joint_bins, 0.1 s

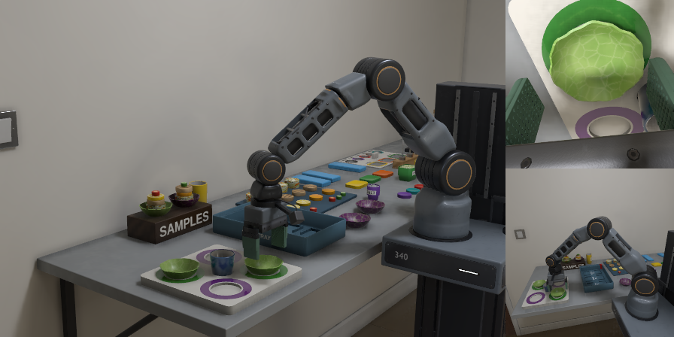R joints 31 35 95 1 50 59, 483 -248 74, 1 1 -100, 100 -1 1, 94. Torso joints 511. Base. Camera 1671 630 609, -77 -59 -23, -61 79 1

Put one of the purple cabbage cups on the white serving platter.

133 119 141 128 124 123 255 128 128 128 128
